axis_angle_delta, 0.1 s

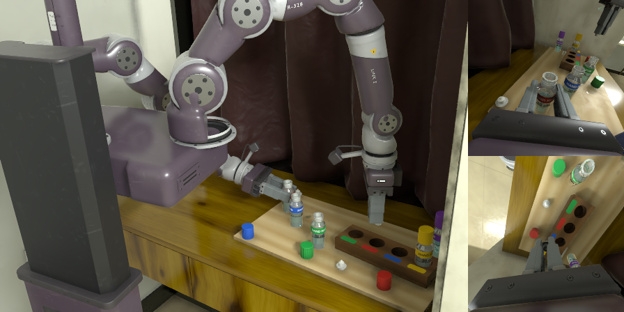R 242 -492 165, -1 0 -100, 94 35 -1, 12. L 425 -215 67, 2 -96 -27, -100 -2 0, 33. Base. Camera -734 -704 770, 79 44 -42, 46 -88 -6

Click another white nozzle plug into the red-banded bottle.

right position: 3.4 5.3 0.0; rotation: 0.04 0.00 1.00 13.0; gripper: 0.9
left position: 0.0 0.0 0.0; rotation: -0.91 -0.39 -0.13 0.1; gripper: 3.1
base: 0.0 0.0 0.0
